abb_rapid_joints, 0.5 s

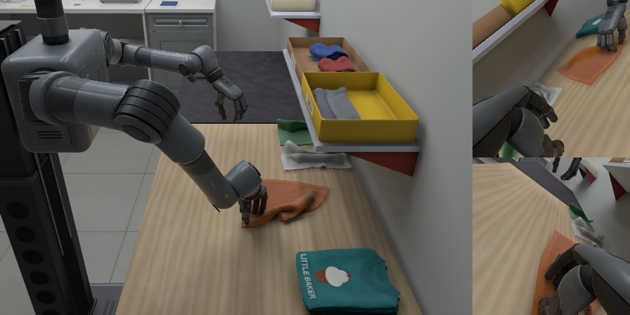R joints 93 55 -134 102 28 10 54, 529 -97 19, 1 1 -100, 32 95 2, 29, tips 17 23 124, 26 69 125, 6 69 124, -15 70 121. L joints -11 70 -2 134 58 -56 15, 477 292 137, 3 -2 -100, -90 43 -4, 29, tips 17 -24 123, 26 -70 125, 6 -69 124, -15 -70 121. Torso joints 682. Base. Camera 477 -1061 782, 1 86 -51, 100 -1 0
T_ROB_R: MoveAbsJ [92.7,54.8,-133.7,101.6,28.1,9.8,54.4], vmax, fine, tool0;
T_ROB_R: g_MoveTo 29.0;
T_ROB_R: Set_thumb [16.5,23.4,123.9];
T_ROB_R: Set_index [25.5,69.0,125.0];
T_ROB_R: Set_middle [5.6,68.9,124.3];
T_ROB_R: Set_ring [-14.6,69.9,121.1];
T_ROB_L: MoveAbsJ [-10.9,70.2,-1.8,133.6,58.5,-56.2,14.9], vmax, fine, tool0;
T_ROB_L: g_MoveTo 29.1;
T_ROB_L: Set_thumb [16.6,-23.7,123.3];
T_ROB_L: Set_index [25.6,-69.6,124.7];
T_ROB_L: Set_middle [5.6,-69.1,124.3];
T_ROB_L: Set_ring [-14.6,-69.9,120.9];
Set_torso [681.5];
Set_base [0.0,0.0,0.0];

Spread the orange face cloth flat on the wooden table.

T_ROB_R: MoveAbsJ [93.8,54.3,-136.2,100.3,27.2,13.1,53.8], vmax, fine, tool0;
T_ROB_R: g_MoveTo 31.9;
T_ROB_R: Set_thumb [16.0,20.9,124.1];
T_ROB_R: Set_index [25.5,69.0,124.0];
T_ROB_R: Set_middle [5.6,69.7,125.1];
T_ROB_R: Set_ring [-14.7,69.8,121.1];
T_ROB_L: MoveAbsJ [-10.7,70.2,-1.9,133.5,58.4,-56.2,15.0], vmax, fine, tool0;
T_ROB_L: Set_thumb [16.7,-23.5,123.3];
T_ROB_L: Set_index [25.6,-69.1,124.1];
T_ROB_L: Set_middle [5.6,-69.3,124.2];
T_ROB_L: Set_ring [-14.7,-69.8,121.0];
